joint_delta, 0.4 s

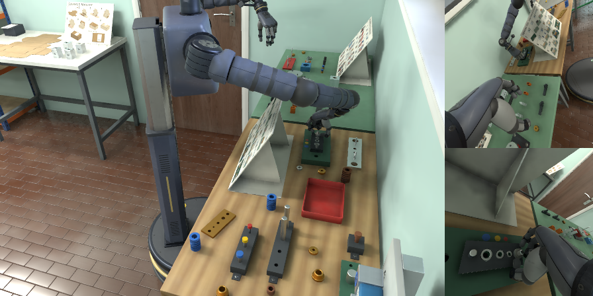R joints 72 20 -101 53 125 -73 -107, 536 -95 840, 0 0 -100, -62 78 0, 16, tips 17 25 107, 17 69 108, 6 43 72, -10 42 62, -22 39 58. L joints 103 90 -98 103 123 -75 -60, 418 400 1093, 0 0 -100, -33 94 0, 57, tips 15 -11 124, 24 -82 125, 6 -83 126, -10 -40 66, -21 -40 59. Torso joints 759. Base. Camera -5 -1329 1672, 9 82 -56, 99 -13 -4

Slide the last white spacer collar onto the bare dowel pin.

R505504502510499498507501t501500501i500500499m500500501r500499502l501500502 L500500500500500500500499t500500500i500500500m500500500r500500500l500500500 B500500500
